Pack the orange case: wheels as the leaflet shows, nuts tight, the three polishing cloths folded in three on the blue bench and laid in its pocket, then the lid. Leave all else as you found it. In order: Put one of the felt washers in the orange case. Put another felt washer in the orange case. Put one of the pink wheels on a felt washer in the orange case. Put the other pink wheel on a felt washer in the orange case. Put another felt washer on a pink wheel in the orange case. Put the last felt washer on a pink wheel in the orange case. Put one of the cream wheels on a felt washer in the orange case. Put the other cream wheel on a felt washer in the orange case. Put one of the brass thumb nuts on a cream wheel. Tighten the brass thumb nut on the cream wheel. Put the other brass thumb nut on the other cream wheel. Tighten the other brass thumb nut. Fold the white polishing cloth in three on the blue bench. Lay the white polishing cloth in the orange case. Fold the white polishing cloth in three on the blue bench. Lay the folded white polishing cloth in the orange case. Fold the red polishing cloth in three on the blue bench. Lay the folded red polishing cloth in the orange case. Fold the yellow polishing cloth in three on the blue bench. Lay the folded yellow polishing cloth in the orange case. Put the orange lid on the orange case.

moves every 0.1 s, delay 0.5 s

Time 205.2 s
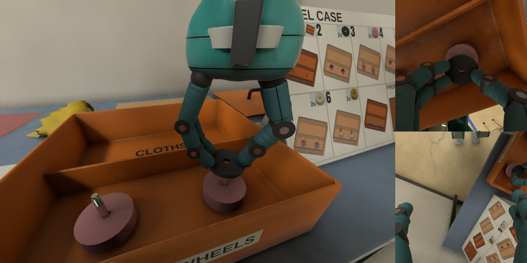C530 R546466244499600499430500572126t500425646i512574647m488574647e597436197 L508529283500600500598500480027t500522645i512477647m488478647e455467335 E545530

L500503499
L500504500
L500504501
L500503500
L500503500
L500504500
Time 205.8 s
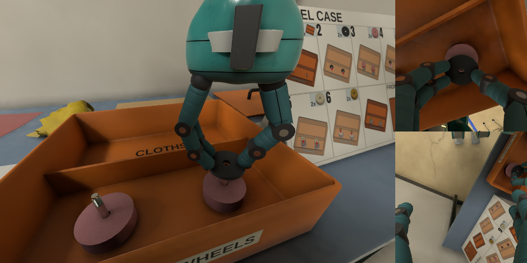C530 R546466244499600499430500572126t500425646i512574647m488574647e597436197 L508530283500600500598500480027t500522645i512477647m488478647e455467335 E545530

L500504500
L500504500
L500504500
L500505500
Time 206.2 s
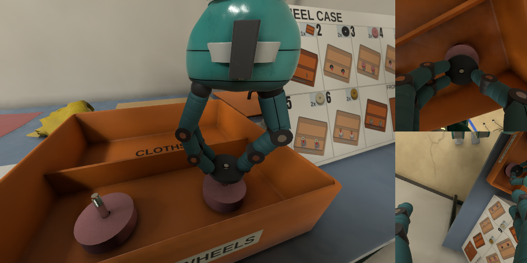C530 R546466244499600499430500572126t500425646i512574647m488574647e597436197 L508532283500600500598500480027t500522645i512477647m488478647e455468335 E545530

L500506500
L500506500
L500505500
L500505500
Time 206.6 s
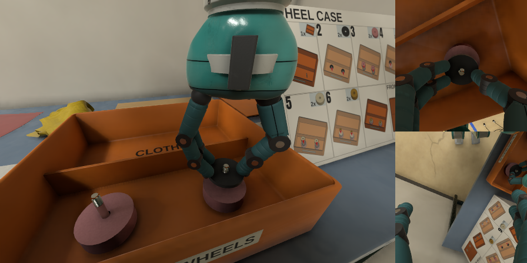C530 R546466244499600499430500572126t500425646i512574647m488574647e597436197 L508534283500600499598500480027t500522645i512477647m488478647e455470335 E545530

L500506500
L500506500
L500506500
L501505500
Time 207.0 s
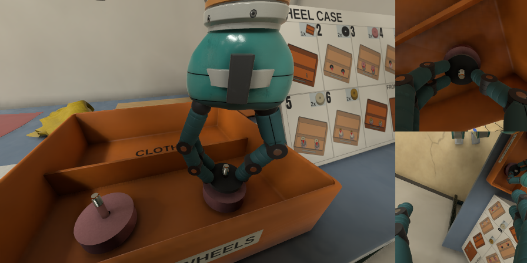C530 R546466244499600499430500572126t500425646i512574647m488574647e597436197 L508536283500600500598500480027t500522645i512477647m488478647e455471335 E545530

L500500500
hold
hold
hold
